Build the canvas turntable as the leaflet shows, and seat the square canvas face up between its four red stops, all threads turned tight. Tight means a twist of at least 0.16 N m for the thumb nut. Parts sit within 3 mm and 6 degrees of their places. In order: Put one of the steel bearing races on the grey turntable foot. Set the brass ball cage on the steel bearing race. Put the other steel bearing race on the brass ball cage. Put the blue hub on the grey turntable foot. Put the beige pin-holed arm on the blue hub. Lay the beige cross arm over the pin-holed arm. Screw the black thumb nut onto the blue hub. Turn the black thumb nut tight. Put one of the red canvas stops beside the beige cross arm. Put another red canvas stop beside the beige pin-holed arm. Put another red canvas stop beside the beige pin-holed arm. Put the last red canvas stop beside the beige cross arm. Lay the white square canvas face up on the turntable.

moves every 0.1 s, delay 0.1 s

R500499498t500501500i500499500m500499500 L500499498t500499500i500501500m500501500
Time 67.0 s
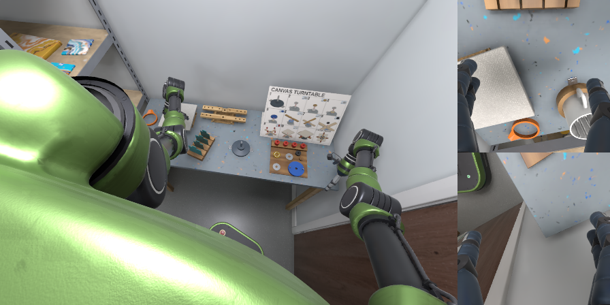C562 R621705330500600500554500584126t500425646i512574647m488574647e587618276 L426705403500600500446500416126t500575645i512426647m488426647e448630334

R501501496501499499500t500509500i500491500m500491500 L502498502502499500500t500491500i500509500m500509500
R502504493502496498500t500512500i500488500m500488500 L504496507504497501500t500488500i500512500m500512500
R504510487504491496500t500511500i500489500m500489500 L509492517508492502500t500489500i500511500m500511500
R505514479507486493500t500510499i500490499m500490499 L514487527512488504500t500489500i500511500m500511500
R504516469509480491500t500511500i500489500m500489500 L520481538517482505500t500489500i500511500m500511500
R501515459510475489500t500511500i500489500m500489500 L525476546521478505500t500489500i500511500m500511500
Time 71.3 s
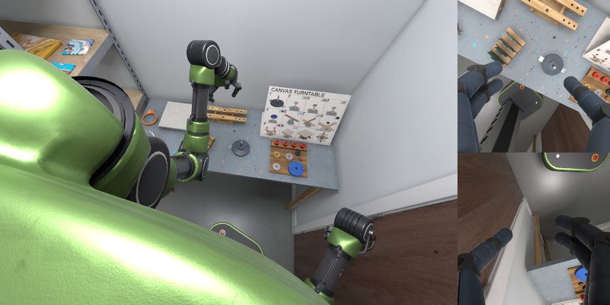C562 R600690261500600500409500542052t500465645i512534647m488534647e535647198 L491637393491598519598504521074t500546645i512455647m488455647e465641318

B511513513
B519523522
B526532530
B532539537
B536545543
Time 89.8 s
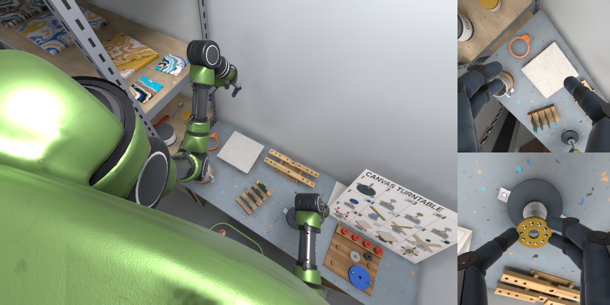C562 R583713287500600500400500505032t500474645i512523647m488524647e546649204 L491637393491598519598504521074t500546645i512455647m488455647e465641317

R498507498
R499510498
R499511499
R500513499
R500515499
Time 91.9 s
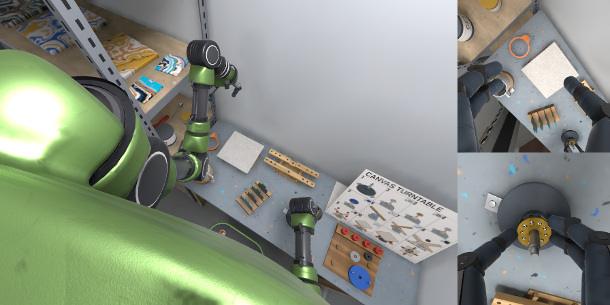C562 R582727287500600500400500504037t500472645i512525647m488526647e546649206 L491637393491598519598504521074t500546645i512455647m488455647e465641317

R503466497
R509458492500503500500
R516455486500504500500
R527459478500507500500
R537467472500510500500
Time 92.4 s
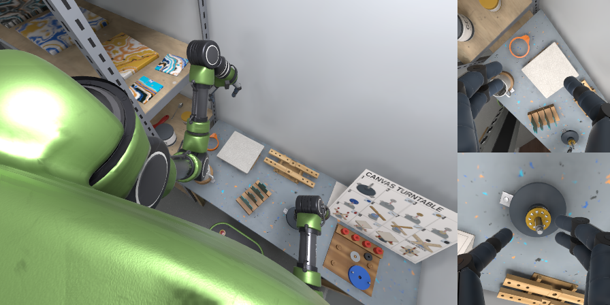C562 R585713285500600500400499507051t500465645i512533647m488534647e545648203 L491637393491598519598504521074t500546645i512455647m488455647e465641317

R545480465499512500500
R550492462499513499500
R552502460499513499500
R553509460499514499500
R552515460500514499500
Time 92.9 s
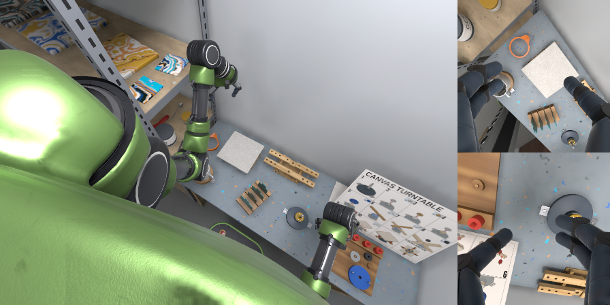C562 R603705271499600500403499523052t500465645i512534647m488534647e539648203 L491637393491598519598504521074t500546645i512455647m488455647e465641318

R552519461500514499500
R551522461499513499500
R551524462499513499500
R548525463499512499500
R544524466500512498500
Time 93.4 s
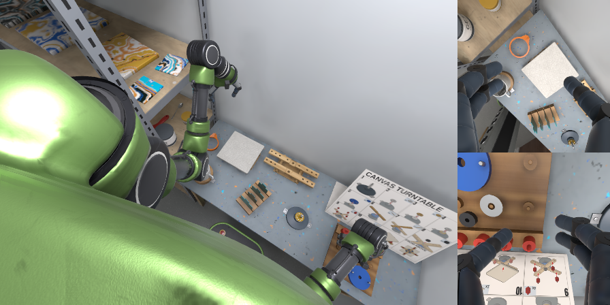C562 R625713255499600500409499542052t500465645i512534647m488534647e540649211 L491637393491598519598504521074t500546645i512455647m488455647e465641318

R535520473499509498500
R524514481499506499500
R513508489499503499500
R506503495
R501501498500501499500
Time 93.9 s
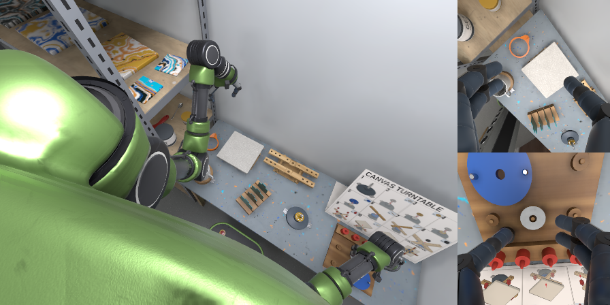C562 R638720244499600500415500553052t500465645i512534647m488534647e546650217 L491637393491598519598504521074t500546645i512455647m488455647e465641317

hold
hold
hold
hold
R500504500
R500509500
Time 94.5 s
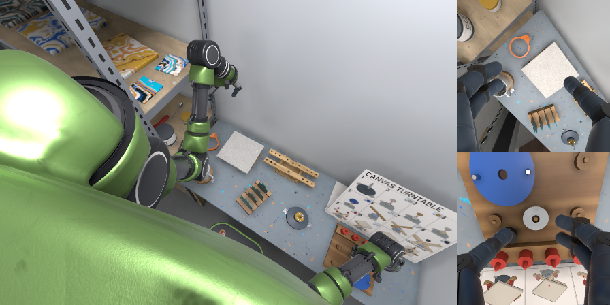C562 R639721244500600500416500554052t500465645i512534647m488534647e547650217 L491637393491598519598505521074t500546645i512455647m488455647e465641317

R501517500
R500523500501500501500
R501526500
R500524500
R500518499
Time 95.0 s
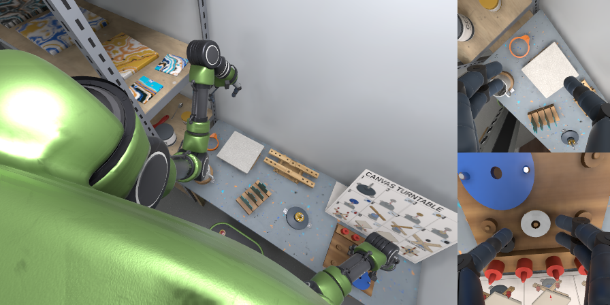C562 R639728244499600500416499554052t500465645i512534647m488534647e549650218 L491637393491598519598504521074t500546645i512455647m488455647e465641317

R499512499
hold
hold
hold
hold
hold
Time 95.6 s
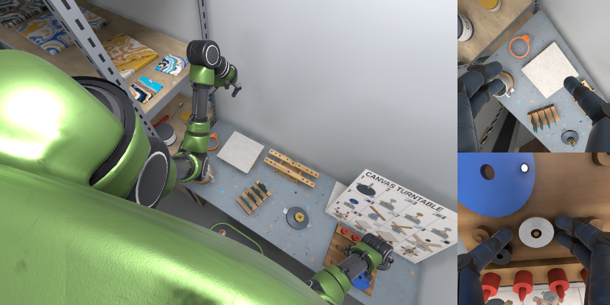C562 R639733244499600501416499554052t500465645i512534647m488534647e550650219 L491637393491598519598504521074t500546645i512455647m488455647e465641317

Rt500504501i500495500m500495500
hold
Rt500505500i500495500m500495500
Rt500505500i500495500m500495500
Rt500506500i500494500m500495500
Rt500505500i500494500m500495500
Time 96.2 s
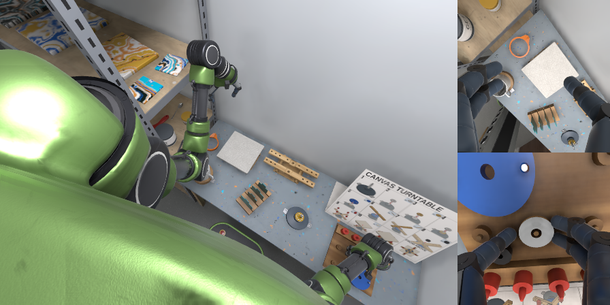C562 R639733245499600501416499554040t500471646i512528647m488528647e550650219 L491637393491598519598505521074t500546645i512455647m488455647e465641317

Rt500505500i500494500m500495500
Rt500501500i500499500m500499500
R500497499t500505499i500496499m500496499
R499494499t500510497i500493498m500493498
R498489500t500512496i500491497m500491497
R496484502
